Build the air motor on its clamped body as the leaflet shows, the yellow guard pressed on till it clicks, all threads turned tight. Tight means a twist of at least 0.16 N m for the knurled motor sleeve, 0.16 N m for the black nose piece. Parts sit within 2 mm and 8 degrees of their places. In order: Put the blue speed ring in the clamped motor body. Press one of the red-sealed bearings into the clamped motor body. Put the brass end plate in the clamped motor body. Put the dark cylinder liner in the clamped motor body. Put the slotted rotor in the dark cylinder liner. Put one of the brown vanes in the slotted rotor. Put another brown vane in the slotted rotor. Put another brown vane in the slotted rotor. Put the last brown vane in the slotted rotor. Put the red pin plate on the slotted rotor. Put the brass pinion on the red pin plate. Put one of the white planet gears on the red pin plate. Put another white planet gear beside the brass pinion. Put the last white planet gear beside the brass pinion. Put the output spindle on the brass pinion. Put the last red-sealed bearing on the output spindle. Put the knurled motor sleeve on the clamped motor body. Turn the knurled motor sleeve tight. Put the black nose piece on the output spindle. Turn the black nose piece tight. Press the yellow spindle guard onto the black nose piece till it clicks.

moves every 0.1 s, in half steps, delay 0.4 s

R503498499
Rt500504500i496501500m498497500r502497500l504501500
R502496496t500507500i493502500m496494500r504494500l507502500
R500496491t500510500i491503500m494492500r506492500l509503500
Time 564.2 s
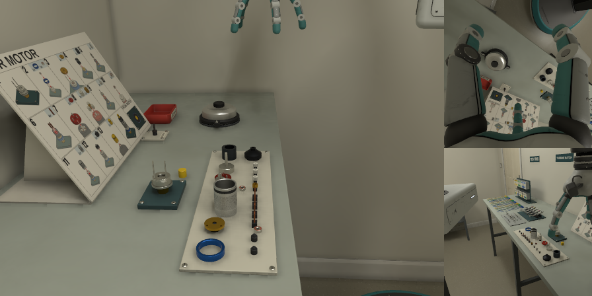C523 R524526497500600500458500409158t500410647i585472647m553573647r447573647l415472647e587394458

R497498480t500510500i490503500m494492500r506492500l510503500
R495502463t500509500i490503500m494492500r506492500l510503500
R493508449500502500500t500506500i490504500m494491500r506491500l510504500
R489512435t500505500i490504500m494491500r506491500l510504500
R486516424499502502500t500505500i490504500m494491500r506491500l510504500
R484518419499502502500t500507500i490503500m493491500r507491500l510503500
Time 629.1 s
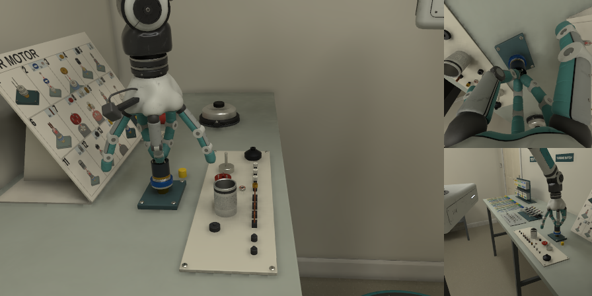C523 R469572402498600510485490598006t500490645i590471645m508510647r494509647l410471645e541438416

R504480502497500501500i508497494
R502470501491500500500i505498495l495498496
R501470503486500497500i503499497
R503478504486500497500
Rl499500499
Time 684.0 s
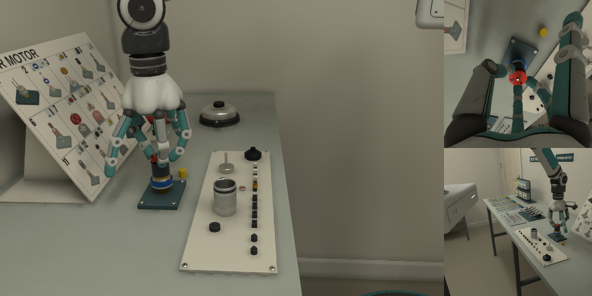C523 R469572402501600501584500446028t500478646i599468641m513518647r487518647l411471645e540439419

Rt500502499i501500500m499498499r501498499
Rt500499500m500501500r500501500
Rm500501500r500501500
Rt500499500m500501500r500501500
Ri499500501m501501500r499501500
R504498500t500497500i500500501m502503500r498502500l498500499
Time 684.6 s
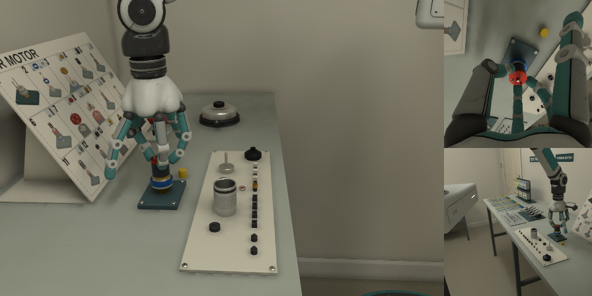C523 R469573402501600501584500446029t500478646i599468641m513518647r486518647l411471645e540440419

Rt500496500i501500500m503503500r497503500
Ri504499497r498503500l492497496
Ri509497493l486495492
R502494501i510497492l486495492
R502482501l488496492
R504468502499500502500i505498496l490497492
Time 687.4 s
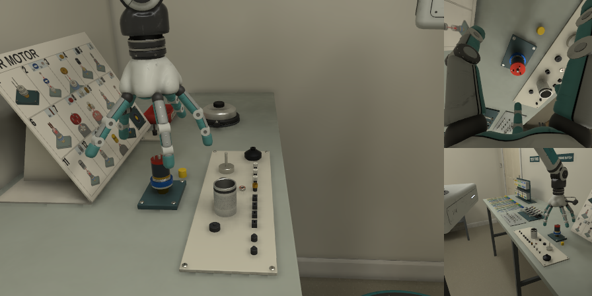C523 R469566402500600500584500446156t500414647i612463629m551570647r449569647l387463629e542434420

R515498501500518500500t500505500m494491500r507491500
R520500501500520500500t500506500m494491500r507491500
R524500502500524500500t500507500m494491500r507491500
R524500502500528500500t500508500m494491500r507491500
R524500502500528500500t500508500m493491500r507491500
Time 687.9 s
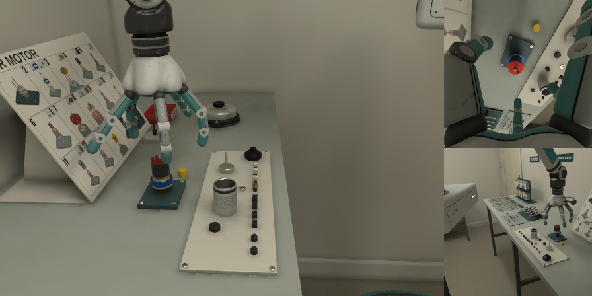C523 R470565402500600500579500439126t500427647i612463629m541557647r459556647l387463629e543432420

R524502502500528500500t500508500m493491500r507490500
R521502502500528500500t500508500m493491500r507490498
R523502503500528500500t500508500m493491496r507490494
R524502502500528500500t500509500m493490492r507490490
R524502502500526500500t500510499m493491489r506491488
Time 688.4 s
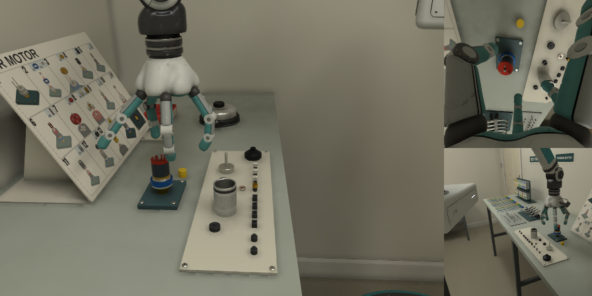C523 R476566402500600500562500422097t500438647i612463629m532544647r469543647l387463629e545430420

R524502502500526500500t500511497m494492489r506492491
R524502502500528500500t500511493m494492493r506492495
R524502502500528500500t500511490m494492496r506492498
R522502501500528500500t500511489m494491499r506491500
R524502502500528500500t500510492m494491499r503496500
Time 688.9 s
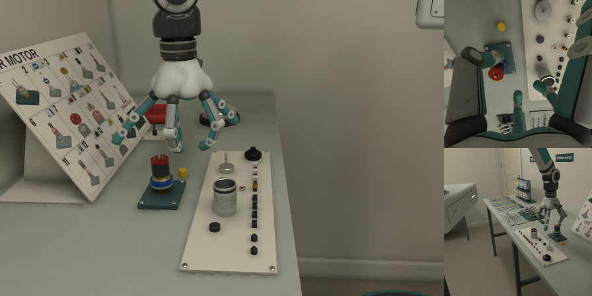C523 R482567403500600500540500408062t500452647i612463629m521529638r480527635l387463629e546427419

R524502502500528500500t500510496m497496500r503496500
R524504502500528500500t500508499m497496500r503496500
R524504502500528500500t500506500m498497500
R523504503500526500500t500505500
R521504502500526500500t500506500
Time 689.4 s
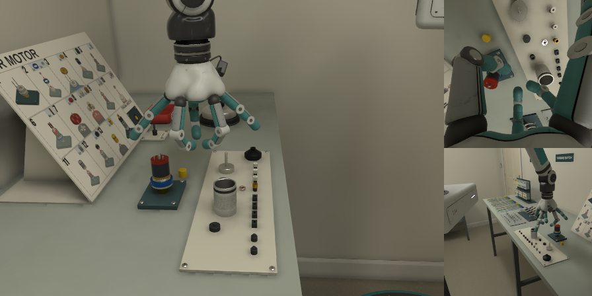C523 R487568403500600500515500401033t500470633i612463629m513517633r487517633l387463629e548425419

R524506502500528500500t500505500
R524506502500528500500t500501499m499499499r501499499l500500501
R524506502500528500500t500504497i497501503m497496497r503497497l503501503
R524506502500528500500t500502500i501500500m499500500r500501500l500500501
R524506502500528500500m501501501r499501501
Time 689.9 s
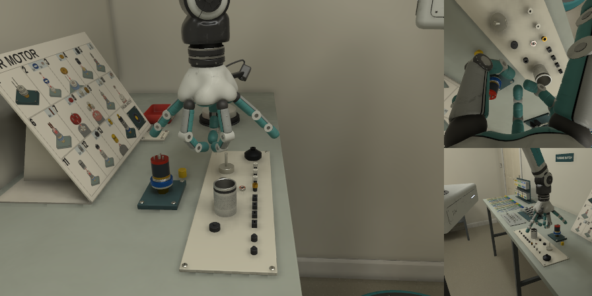C523 R493570403500600500489500401020t500480633i612463629m510514633r490513633l387463629e549423419

R523506503500528500500
R521508502500528500500m501501501
R524508502500528500500
R524508502500528500500
R524510502499526502500
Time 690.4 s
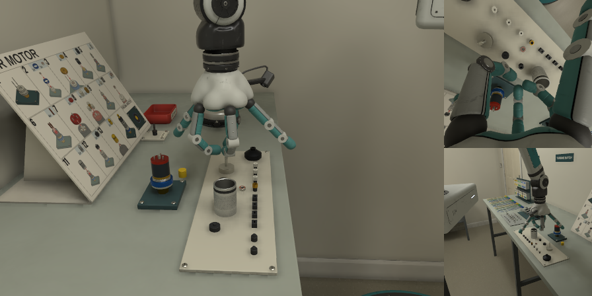C523 R499572403500600500464500407017t500483633i612464630m509513632r491513632l388464630e550422418

R524510502499526502500
R524510502500528500500
R524510502500528500500
R522512501500528500500
R521512502500526500500
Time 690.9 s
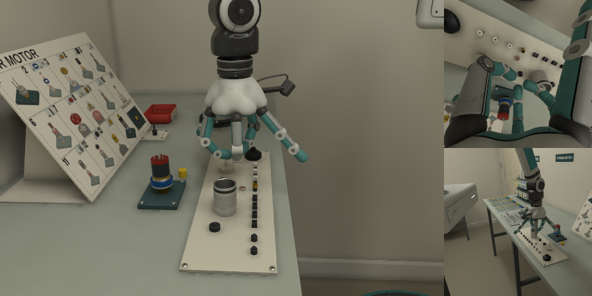C523 R504575403500600500441500419018t500483633i612464630m510514633r490513633l387463629e550422418

R520512501500522500500
R517512502500518500500
R515512501500516500500
R512510502500512500500
R508508502500508500500
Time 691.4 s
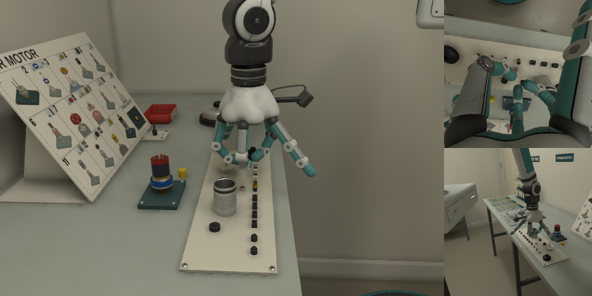C523 R510579404500600500423500437018t500483633i612464630m510514633r490513633l387463629e550423416

R504510500
R504510502
hold
R502500501
hold
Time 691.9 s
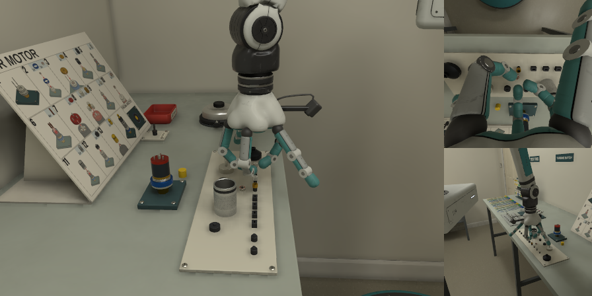C523 R512582404500600500416500446018t500483633i612464630m510514633r490513633l387463629e549424416

hold
R503510499
R501524498
R500528500
R502522501
R504516502
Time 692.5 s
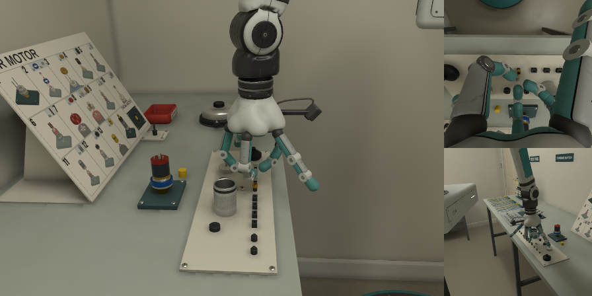C523 R512584404500600500416500446018t500483633i612464630m510514633r490513633l387463629e548426415

R502510501
R502504501
hold
hold
hold
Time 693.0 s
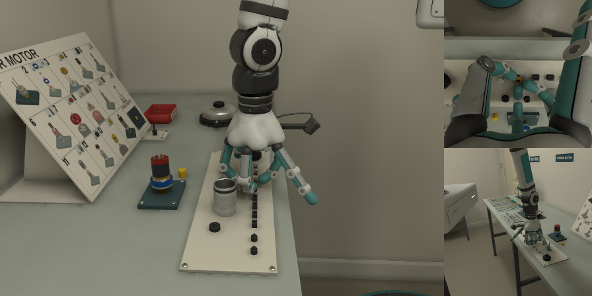C523 R512590403500600500416500446018t500483633i612464630m510514633r490513633l387463629e545431414

Rt500504500m498497500r502497500
Rt500505500m497496500r503496500
Rt500505500m497496500r503496500
Rt500505500m497496500r503496500
Rt500505500m497496500r503496500
Rt500505500m496496500r504495500
Rt500501499m499499499r501499499
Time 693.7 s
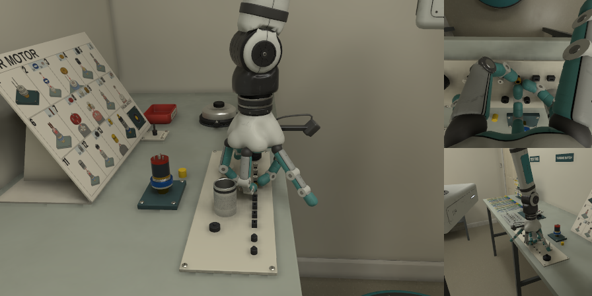C523 R512590404500600500416500446013t500486633i612464630m509512633r491512633l387463629e545432414

Rt500503497i499500500m498497496r503498496l503501503
Rt500503496i496501503m497497495r503497495l506502505
Rt500504497i494502505l506502505
R502496501i496501504r503498498l506502505
R502490501i498501502m496497498l506502505
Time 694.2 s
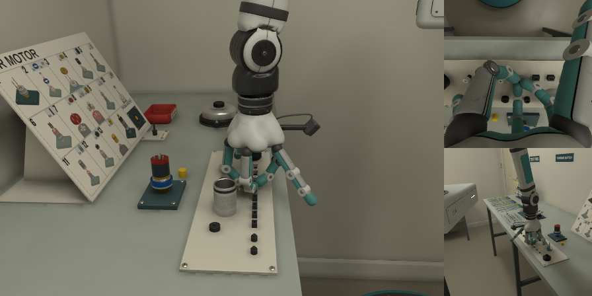C523 R512590404500600500416500446004t500491634i612464630m507508635r494508635l387463629e545431414

R502486501l506502505
R503486499i499500501m497497498r503497498l506502504
R498476499500502500500l506502504
R490456502l505502503
R468444501500504500500m497497497l505502503
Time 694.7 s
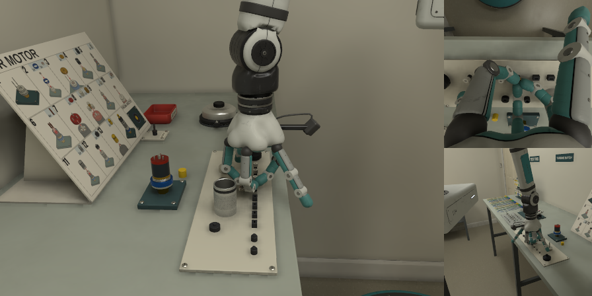C523 R512590404500600500416500446003t500491632i603466638m507508633r493507633l395466636e545431414

R436442500500508500500l504501502
R408446498500510500500l504501502
R393450497500510500500
R391458496500512500500
R394466498499512502500
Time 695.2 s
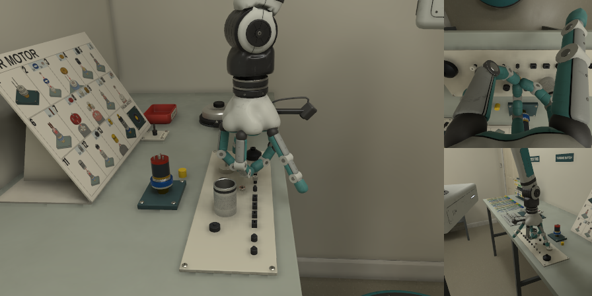C523 R509581403500600500415500447003t500491633i601467639m507508633r493507633l403469641e548425416

R408478498499510502500
R428490498500508500500
R453500500500506500500
R475508500
R493510501501502503500
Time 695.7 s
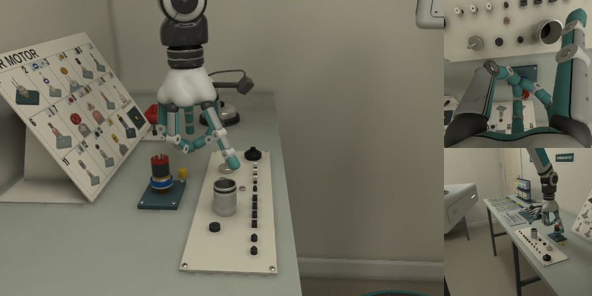C523 R481569403500600500410500456003t500491633i601467639m507508633r493507633l407470643e545429419

hold
hold
hold
R502500501
R499504502
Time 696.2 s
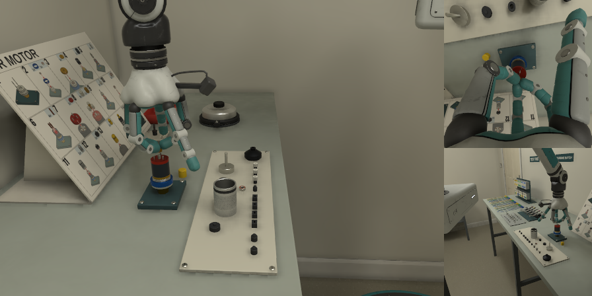C523 R469570402500600500408500461003t500491633i601467639m507508633r493507633l407470643e541437419

hold
R502502501
hold
hold
hold
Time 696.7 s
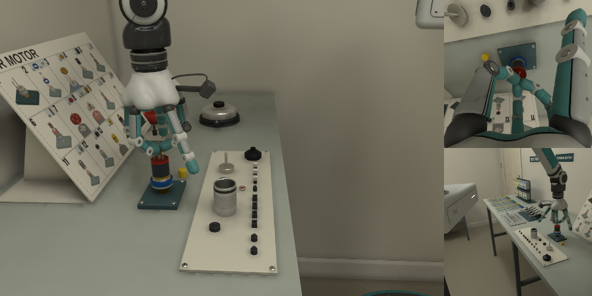C523 R469571402500600500408500461003t500491633i601467639m507508633r493507633l407470643e541437419

hold
R504498502
R504500502
R502502501
R502502501
R502502501
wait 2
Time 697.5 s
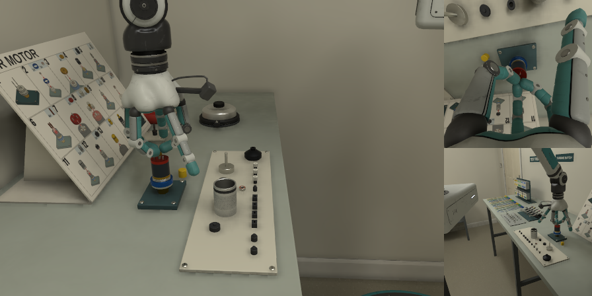C523 R469572402500600500408500461003t500491633i601467639m507508633r493507633l407470643e540438419

hold
R504498500t500502499m498498499r502499499
Rt500500499i501500500m500499500r500499500
Rt500499500m500501500r500501500
Rm501501500r499501500
Rt500498500i502499499m501502499r499502499l498499499
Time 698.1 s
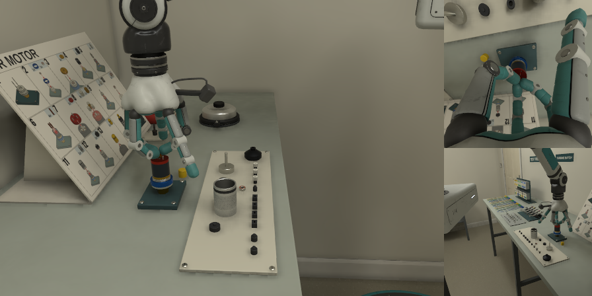C523 R468573402500600500408500461003t500491633i601467639m507508633r493507633l407470643e540438419

Rt500494500i506498495m502504499r498504499l489497493
Ri508497494r499504499l485495490
Ri507498494m501503500l486495490
Ri508498493l491497493
Ri507498494l494498495
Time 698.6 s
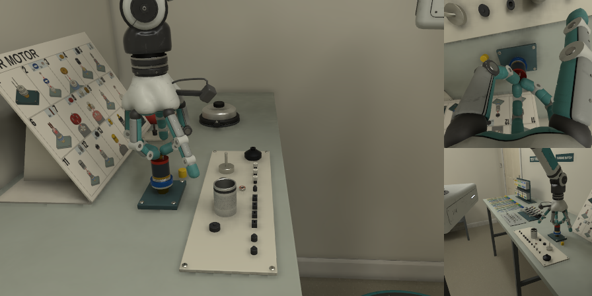C523 R469573402500600500408500461005t500490632i602467638m508509633r492508633l407470643e540438419

R502488501i504499496
R502472501i504499496
R502470501i503499497l499500499
R504482502
hold
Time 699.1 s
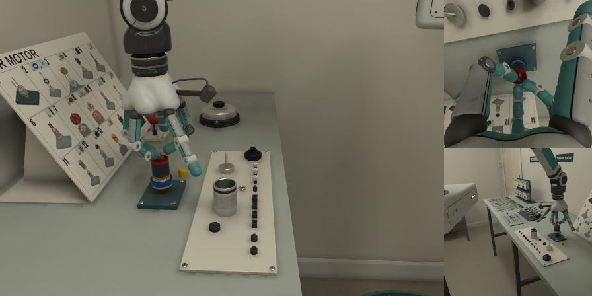C523 R469573402500600500408500461014t500485632i609465633m509512633r491512632l390464631e540438419

hold
Ri503499497
R508496502t500498500m501502500r499502500
R516492504500504500500
R539492507500510500500
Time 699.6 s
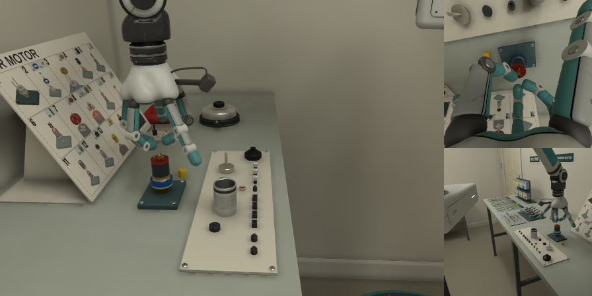C523 R469568402500600500408500461014t500485632i611464631m509512633r491512632l387464629e541435419

R569502514500518500500
R598514521500526500500
R614522525500530500500
R617526524500532500500
R612530524500530500500
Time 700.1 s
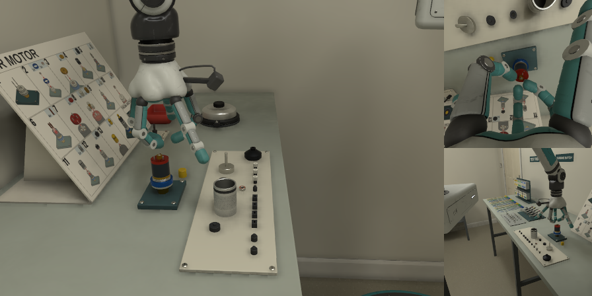C523 R474568403500600500406500466018t500483632i612464630m510514633r490513632l387464629e543432420

R600532522500526500500
R579532517498522499500
R555534511498514499500
R530534507500508500500
R514526503
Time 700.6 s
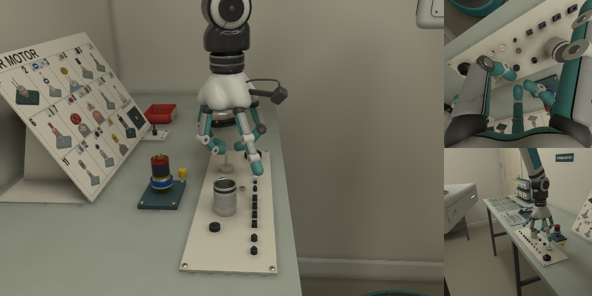C523 R503575409500600500400500492018t500483632i612464630m510514633r490514632l387464629e549422421

R506512501
hold
hold
hold
R500512500
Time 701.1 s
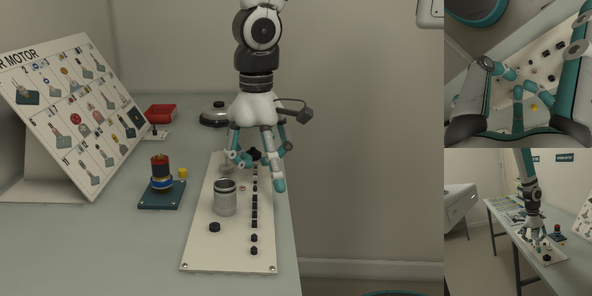C523 R513583411500600500400500502018t500483632i612464630m510514633r490514632l387464629e548425420

R500524500
R500528500
R500522500
R502516501
R504510502
R502504501
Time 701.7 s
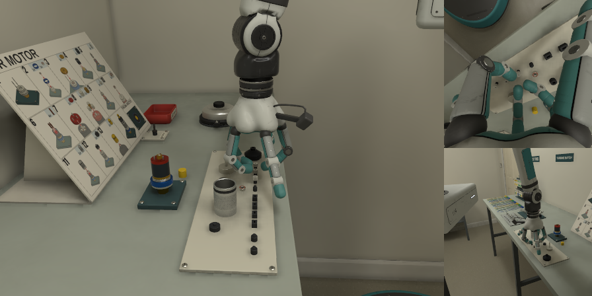C523 R513586411500600500400500502018t500483632i612464630m510514633r490514632l387464629e546427420

R502500501
hold
hold
Rt500503500i501499499m498497500r502497500
Rt500505500m497496500r503496500
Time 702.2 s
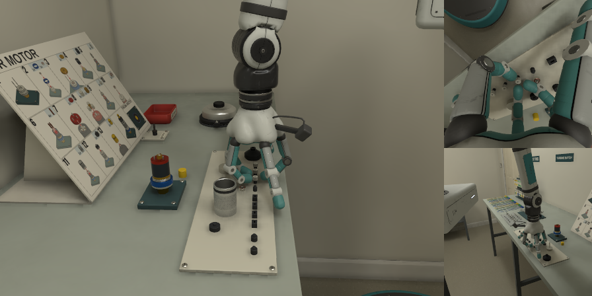C523 R512590411500600500400500502018t500483632i612464630m510514633r490514632l387464629e544431419

Rm497496500
Rt500505500i501500499m497495500r503496500
Rt500505500m497495499r503496500
Rt500505500m496495499r503496500
Rt500500499m499499498r501499499
Rt500502497i500500499m498498497r501498497l502501502
Rt500503496i497501503m498497496l506502505
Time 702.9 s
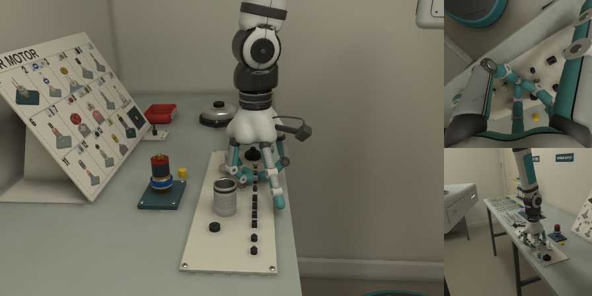C523 R512590411500600500400500502008t500488632i612463630m507510633r493510633l387464629e544431419

Ri495502504r502498498
R502494501t500503498i495502504m498497498l506502505
R502490501i496501503l506502505
R502486501i494502504l506502505
R504486502i494502504l506502504
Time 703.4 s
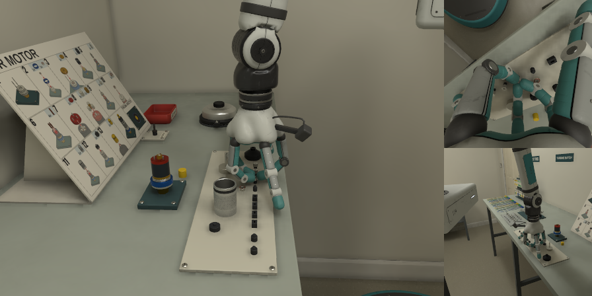C523 R512590411500600500400500502004t500490632i609465633m506508633r494508632l389464631e544431419

R499476502500502500500i494502504l506502504
R489458499500504500500i495502503l505501503
R466444495500508500500i495501503l506502503
R437440491500516500500
R409444488500522500500i497501502l504501502
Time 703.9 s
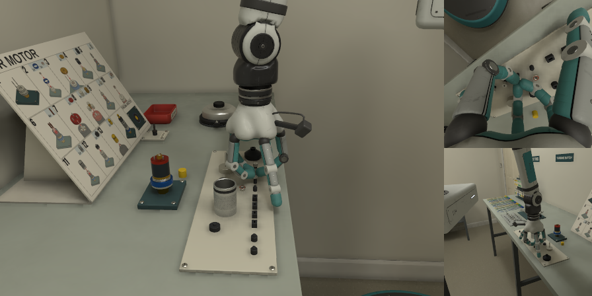C523 R512588411500600500400500502003t500491632i601467639m506508633r494508632l398467638e545429419

R393450484500526500500
R390460482500526500500
R393468484500526500500
R407478487500524500500
R428488491499518502500
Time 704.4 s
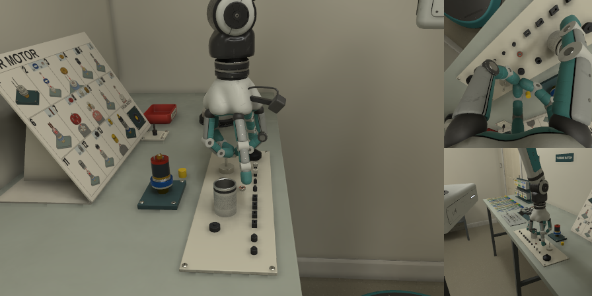C523 R499575409500600500401500513003t500491632i595469643m507507633r494507632l406470642e548424421

R454500493499512502500
R477510497
R491510500
hold
R502498501499502502500
